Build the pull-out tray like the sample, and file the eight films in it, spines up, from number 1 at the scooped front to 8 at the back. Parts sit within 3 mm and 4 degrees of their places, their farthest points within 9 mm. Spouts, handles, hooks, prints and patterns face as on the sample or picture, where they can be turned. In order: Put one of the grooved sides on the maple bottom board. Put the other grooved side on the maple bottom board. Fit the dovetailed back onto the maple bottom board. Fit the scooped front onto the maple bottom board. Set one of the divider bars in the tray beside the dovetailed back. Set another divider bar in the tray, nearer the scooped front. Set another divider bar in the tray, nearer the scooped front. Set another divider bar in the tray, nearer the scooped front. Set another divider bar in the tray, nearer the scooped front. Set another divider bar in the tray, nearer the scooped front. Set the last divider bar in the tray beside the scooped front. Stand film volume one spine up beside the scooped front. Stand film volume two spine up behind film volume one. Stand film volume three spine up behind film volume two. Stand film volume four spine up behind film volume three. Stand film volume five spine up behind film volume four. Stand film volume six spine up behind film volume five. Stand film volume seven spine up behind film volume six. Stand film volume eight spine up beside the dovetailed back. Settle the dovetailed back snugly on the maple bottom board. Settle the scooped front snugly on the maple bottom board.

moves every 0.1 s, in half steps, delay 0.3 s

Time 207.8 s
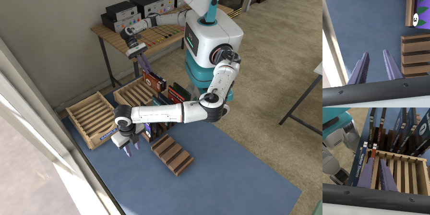C550 R479686473553568449430500428018e476651571 L469695342500600500569500572038e546623349

R501500503 L498498503
hold
hold
hold
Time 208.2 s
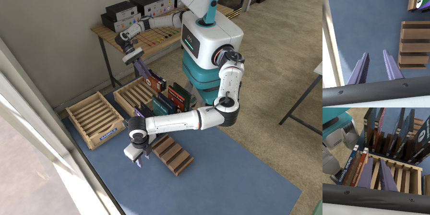C550 R478686466556568453436500423018e471651565 L478695335500600500564500577038e552623348

hold
hold
R500490500502502501507
R498476499502506501500
R497464498504514505500
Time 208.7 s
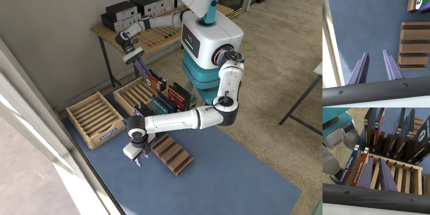C550 R478686466556568453435500424018e471651566 L477695335500600500565500576038e551623348

R496460499507522507500
R494472498509528508500
R492488497510530510500
R494498498513532509500
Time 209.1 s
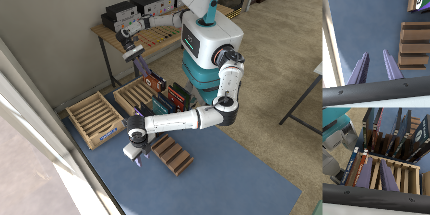C550 R478680466550571450430500429025e471647568 L477695335500600500565500576038e551623348

R493502500513534509500
R492504502514534507500
R492504502514532507500
R493502500514532505500
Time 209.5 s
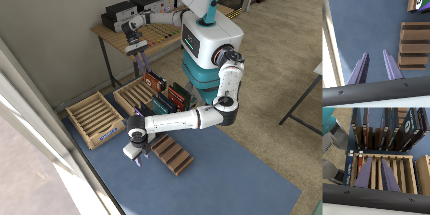C550 R476678466533578447415500448025e472642572 L477695335500600500565500576038e551623348

R494502501514534505500
R495502504517534504500
R495502504515532503500
R495504504516532501500
